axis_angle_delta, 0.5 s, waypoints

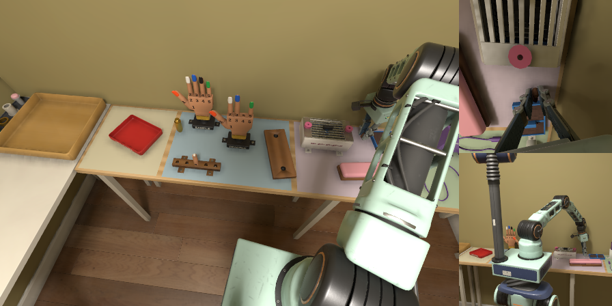R 665 -220 28, 8 -15 -99, 89 45 0, 15. Base. Camera -12 153 729, 53 15 -84, 26 -96 0

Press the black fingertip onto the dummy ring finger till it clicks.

position: -1.2 2.8 9.3; rotation: 0.08 -0.04 -1.00 5.2; gripper: 0.0
base: 0.0 0.0 0.0
